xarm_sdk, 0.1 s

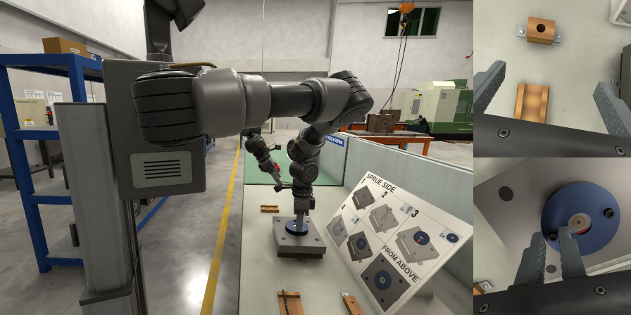R 484 -25 96, 0 0 -100, 51 86 0, 16. L 550 264 172, 53 -24 -82, -41 -91 1, 98. Base. Camera 68 -622 515, 28 93 -23, 96 -29 0
right.set_servo_cartesian([483.5, -24.7, 96.4, 180.0, -0.1, 149.1])
right.set_gripper_position(127)
left.set_servo_cartesian([550.0, 264.2, 172.3, 179.6, -35.3, -23.9])
left.set_gripper_position(759)
base.move(0.0, 0.0, 0.0)

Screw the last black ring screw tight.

right.set_servo_cartesian([483.2, -23.9, 96.3, 179.9, -0.1, 151.4])
right.set_gripper_position(3)
left.set_servo_cartesian([549.8, 264.3, 172.4, 179.6, -35.3, -23.8])
base.move(-0.1, 0.0, 0.0)
